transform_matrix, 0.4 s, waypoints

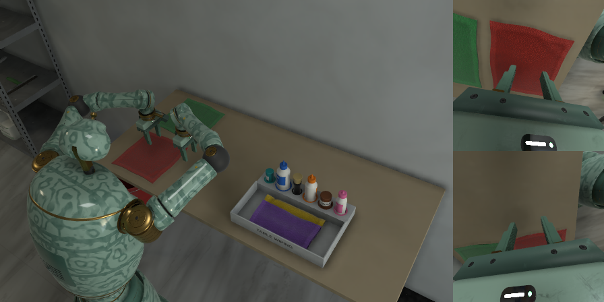R 534 -70 141, 1 0 -100, -100 -1 -1, 50. L 533 132 137, 0 0 -100, -100 0 0, 50. Base. Camera -355 -1015 1379, 55 46 -70, 58 -81 -8
right matrix: 0.005 -1.000 0.009 0.534 -1.000 -0.005 0.002 -0.070 -0.002 -0.009 -1.000 0.141; gripper: 0.050
left matrix: -0.002 -1.000 0.001 0.533 -1.000 0.002 0.005 0.132 -0.005 -0.001 -1.000 0.137; gripper: 0.050
base: 0.000 0.000 0.000

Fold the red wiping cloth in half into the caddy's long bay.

left matrix: -0.002 -1.000 0.001 0.533 -1.000 0.002 0.005 0.132 -0.005 -0.001 -1.000 0.136
base: 0.008 0.094 0.000
